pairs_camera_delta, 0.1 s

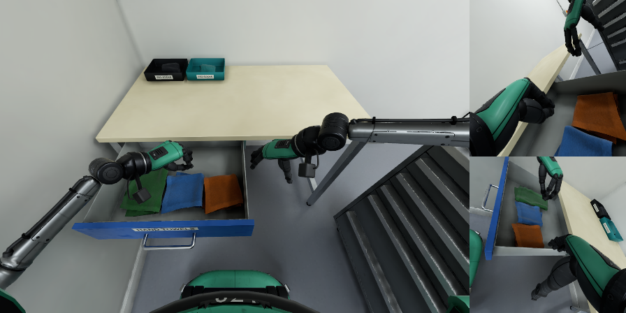R 111 49 521, 4 65 76, -86 -36 36, 96, tips 15 -12 123, 21 106 124, 4 106 125, -13 107 122, -28 104 102. L -150 28 551, 28 34 90, -66 75 -7, 0, tips 14 -40 125, 21 -49 125, 4 -50 125, -13 -51 121, -27 -53 110. Base. Head 0 44. Camera 1297, 0 -63 -77

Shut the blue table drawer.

R: position x=+18 y=-6 z=-4 rotation rx=+0.5 ry=+2.8 rz=+4.2 grip=-1 thumb thumb_x=+0 thumb_y=+0 thumb_z=+0 index index_x=+0 index_y=+0 index_z=+0 middle middle_x=+0 middle_y=+0 middle_z=+0 ring ring_x=+0 ring_y=+0 ring_z=+0 little little_x=+0 little_y=+0 little_z=+1 | L: position x=-20 y=+25 z=-16 rotation rx=+4.0 ry=-3.1 rz=-7.8 thumb thumb_x=+1 thumb_y=-5 thumb_z=-2 index index_x=+0 index_y=+0 index_z=+0 middle middle_x=+0 middle_y=+0 middle_z=+0 ring ring_x=+0 ring_y=+0 ring_z=+0 little little_x=+0 little_y=+0 little_z=+0 | base forward=+0 left=+0 turn_left=+0.0 | head pan=-0.1 tilt=+0.0
